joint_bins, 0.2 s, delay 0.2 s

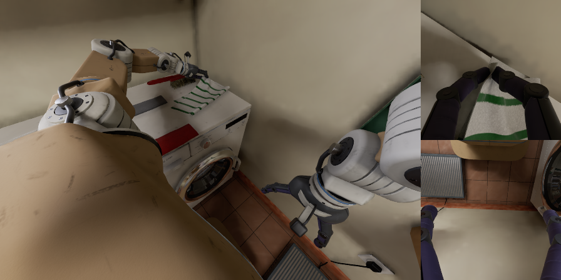R joints 111 -12 -90 97 -84 17 110, 284 14 46, 0 0 -100, 0 100 0, 126, tips 0 -74 146, 0 74 147. L joints 100 78 -122 56 -8 22 -140, 536 705 52, 85 4 -52, 33 -80 49, 0, tips 0 7 147, 0 -7 148. Torso joints 412. Camera 77 65 427, 40 51 -76, 79 -61 0

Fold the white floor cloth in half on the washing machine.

128 128 128 128 128 128 128 255 128 128 128 128 128 128 127 128 128 128 129 128 128 0 128 128 128 128 128 128 128
